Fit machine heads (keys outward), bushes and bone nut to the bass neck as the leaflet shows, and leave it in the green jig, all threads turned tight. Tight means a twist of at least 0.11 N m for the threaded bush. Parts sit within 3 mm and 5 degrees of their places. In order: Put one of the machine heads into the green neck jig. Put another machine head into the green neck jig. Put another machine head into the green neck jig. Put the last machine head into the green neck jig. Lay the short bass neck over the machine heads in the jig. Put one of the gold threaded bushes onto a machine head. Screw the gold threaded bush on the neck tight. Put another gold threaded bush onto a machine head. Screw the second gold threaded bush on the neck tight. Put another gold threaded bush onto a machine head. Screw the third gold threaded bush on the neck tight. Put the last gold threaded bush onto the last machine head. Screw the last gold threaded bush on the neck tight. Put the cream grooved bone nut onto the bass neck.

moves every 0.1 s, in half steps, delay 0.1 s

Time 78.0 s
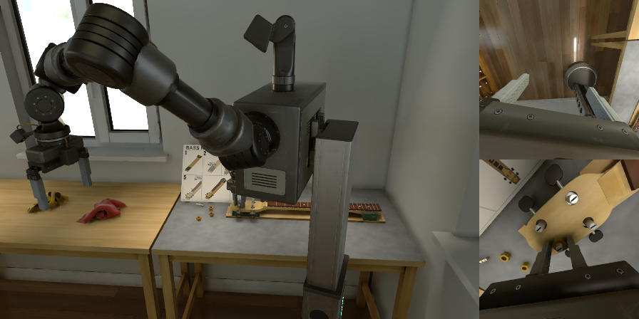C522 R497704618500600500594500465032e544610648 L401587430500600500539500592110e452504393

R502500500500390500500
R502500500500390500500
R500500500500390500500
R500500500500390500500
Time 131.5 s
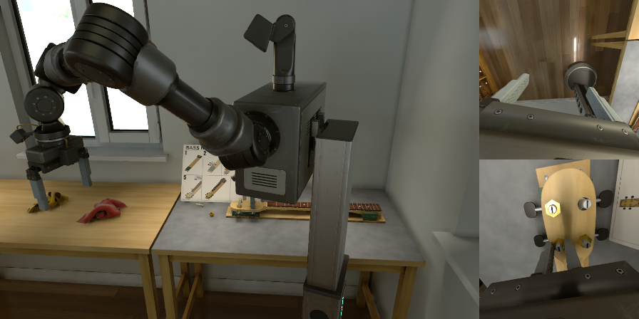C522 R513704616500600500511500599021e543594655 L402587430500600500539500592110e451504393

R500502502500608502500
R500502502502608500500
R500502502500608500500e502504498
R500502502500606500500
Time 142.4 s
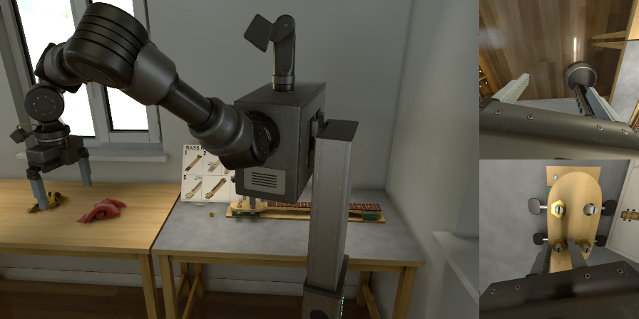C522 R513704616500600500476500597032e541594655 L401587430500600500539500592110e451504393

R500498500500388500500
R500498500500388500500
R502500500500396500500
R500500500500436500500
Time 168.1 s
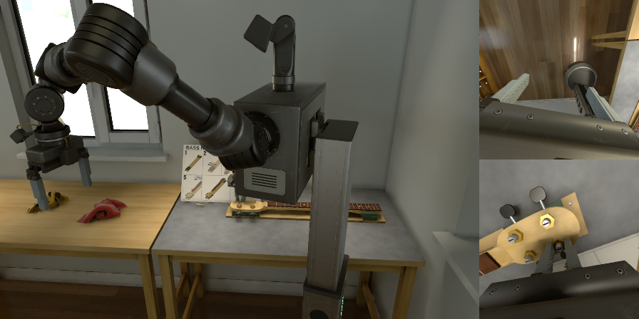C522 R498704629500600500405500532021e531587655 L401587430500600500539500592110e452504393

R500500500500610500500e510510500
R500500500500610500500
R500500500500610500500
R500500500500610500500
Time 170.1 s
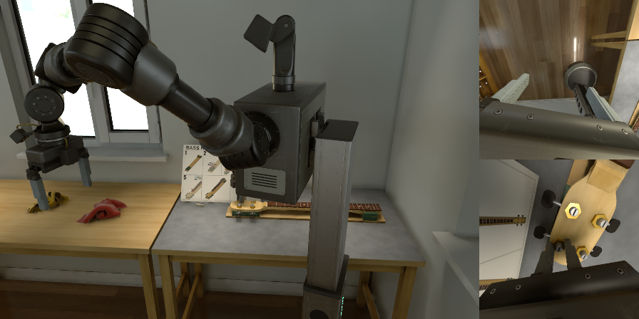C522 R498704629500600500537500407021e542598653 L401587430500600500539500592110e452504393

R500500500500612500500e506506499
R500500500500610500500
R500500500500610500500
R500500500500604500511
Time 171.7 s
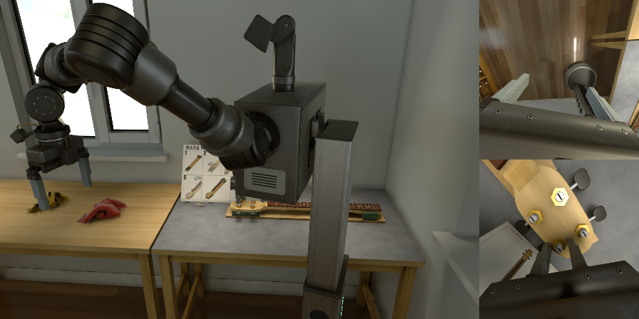C522 R498704629500600500460500408032e544601653 L402587430500600500539500592110e452504393

R500500500500390500500
R500500500500390500500
R500500500500390500500
R500500500500390500500e489486504
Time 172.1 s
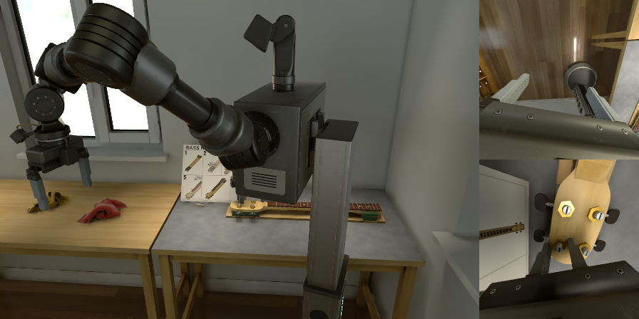C522 R498704629500600500539500408032e543599653 L401587430500600500539500592110e452504393

R500500500500390500500
R498498500500390500500
R500498500500390500500
R500500500500390500500
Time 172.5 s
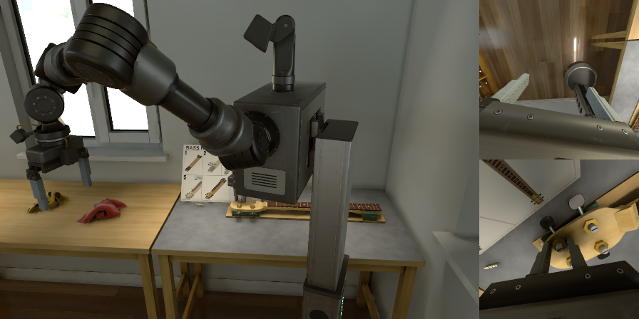C522 R498704629500600500593500464032e541597654 L401587430500600500539500592110e452504393

R502500500500390500500e489484504
R500500500500390502500
R500500500500390500500
R500500500500390500500
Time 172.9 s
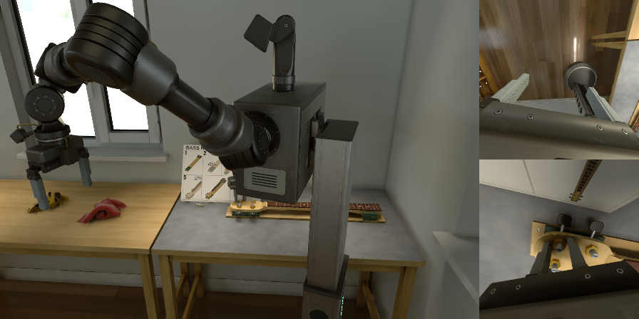C522 R498704629500600500591500542032e539594654 L401587430500600500539500592110e452504393

R500498500500388500500
R500500498500390500500e487488502
R500500498500390500500
R500500500500390500500
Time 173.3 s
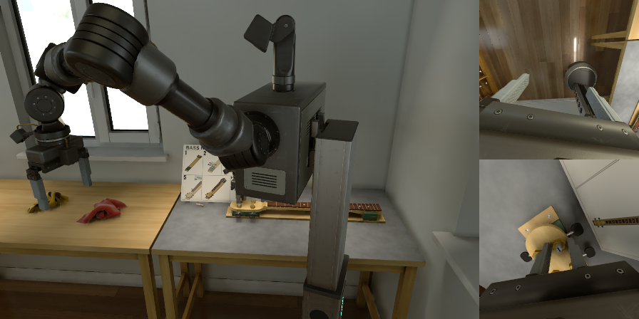C522 R498704629500600500523500597032e536592655 L402587430500600500539500592110e452504393

R500500500500390500500
R500500500500390500500e486486502
R500498500500390502500
R500498500500388500500
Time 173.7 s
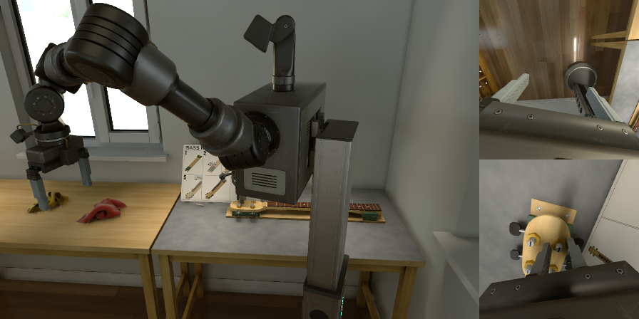C522 R498704629500600500455500589032e534590655 L401587430500600500539500592110e452504393

R502500500500388500500
R500500500500398500500e484486499
R500500500500436500500
R498500500500474500500
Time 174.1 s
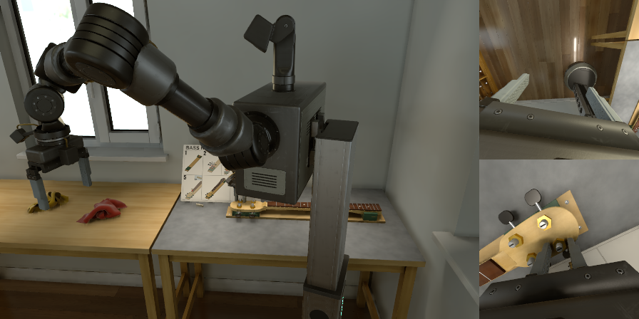C522 R498704629500600500405500531032e531587655 L401587430500600500539500592110e452504393

hold
R500500500500500500468
hold
hold
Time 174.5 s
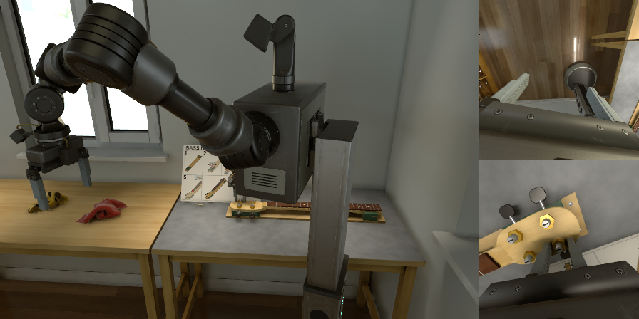C522 R498704629500600500404500529031e530587655 L401587430500600500539500592110e451504393

hold
hold
hold
R500500500500546500500
R500500500500590500500
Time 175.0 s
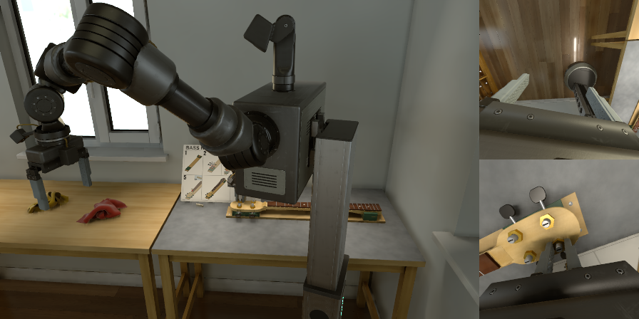C522 R498704629500600500405500532021e530587655 L401587430500600500539500592110e452504393

R500500500500610500500
R500500500500610500500
R500500500500612500500e512510500
R500500500500610500500
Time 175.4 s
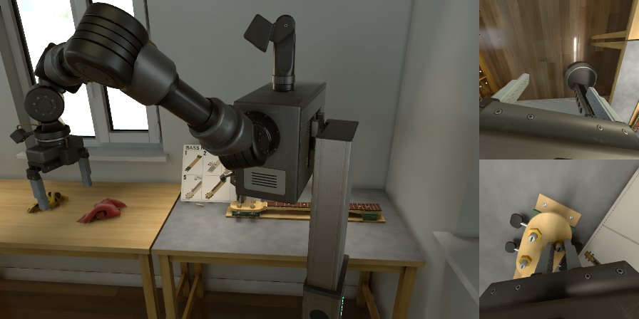C522 R498704629500600500455500590021e534590655 L401587430500600500539500592110e452504393

R500500500500610500500
R500500500500610500500
R500500500500610500500e508508499
R500500500500610500500
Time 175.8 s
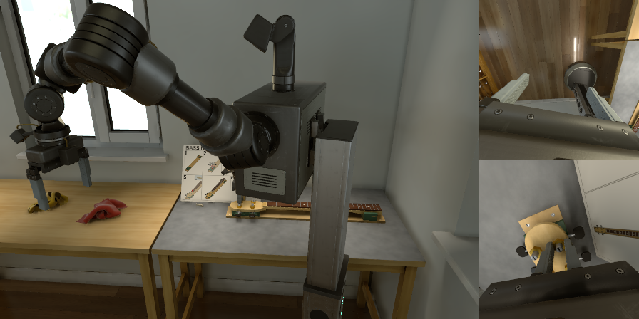C522 R498704629500600500534500594021e536592655 L401587430500600500539500592110e452504393

R500500500500610500500
R500500500500610500500
R500500500500612500500
R500500500500612500500e508506499
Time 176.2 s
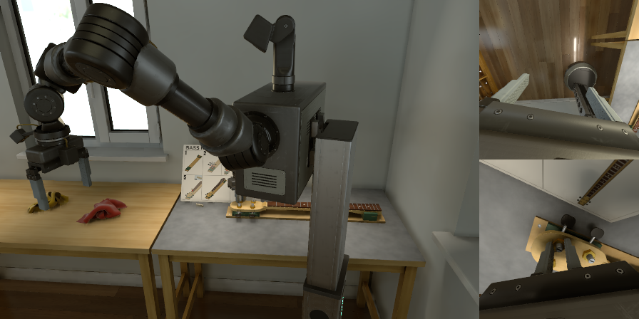C522 R498704629500600500595500531021e539595654 L401587430500600500539500592110e452504393

R500500500500610500500
R500500500500610500500
R500500500500610500500
R500500500500610500500
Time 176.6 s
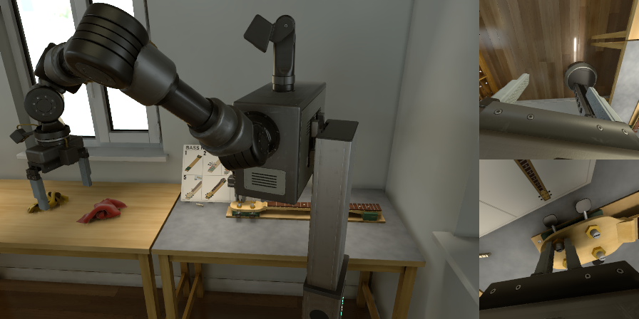C522 R498704629500600500588500453021e541597654 L401587430500600500539500592110e452504393

R500500500500610502500e506504499
R500500500500610502500
R500500500500612500500
R500500500500612500500
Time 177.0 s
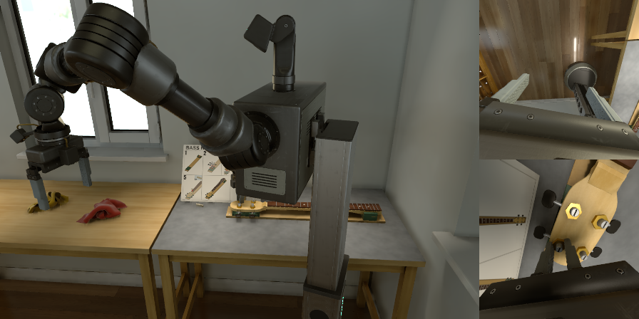C522 R498704629500600500537500407021e542598653 L401587430500600500539500592110e452504393

R500500500500610500500
R500500500500610500500
R500500500500610500500
R500500502500602500511e506504499
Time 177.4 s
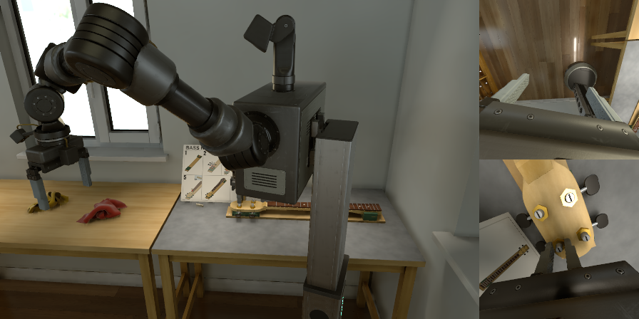C522 R498704629500600500459500409021e544601652 L401587430500600500539500592110e452504393

R500500502500566500500
R500500502500526500500
hold
R500500498500492500500
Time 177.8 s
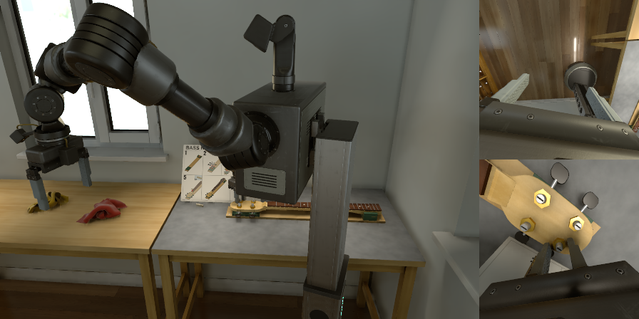C522 R498704630500600500426500432032e545602652 L401587430500600500539500592110e452504393

R500500498500456500500
R500500498500418500500
R500500500500400500500
R500498500500398500500
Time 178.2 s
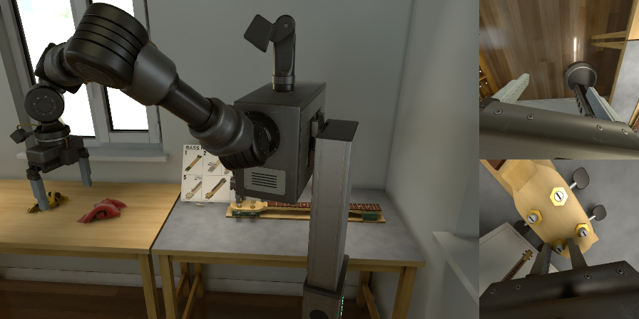C522 R498704629500600500459500409032e544601652 L401587430500600500539500592110e452504393

R500498500500396500500e491486505
R502500500500394500500
R500500500500396500500
R500500500500396500500
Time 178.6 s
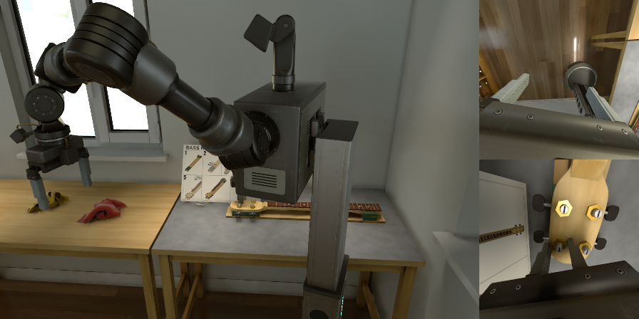C522 R498704629500600500533500406032e543599653 L401587430500600500539500592110e451504393

R500500500500398500500e491488505
R500500500500398500500
R500498500500396500500
R500500500500396500500
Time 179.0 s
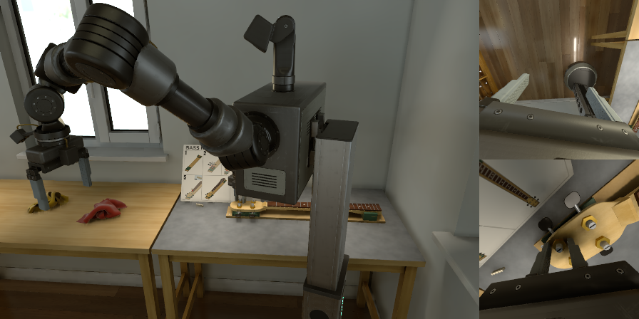C522 R498704629500600500589500453032e541597654 L401587430500600500539500592110e452504393

R500500500500394500500e489488502
R500500500500396502500
R500500500500396500500
R500500500500396500500
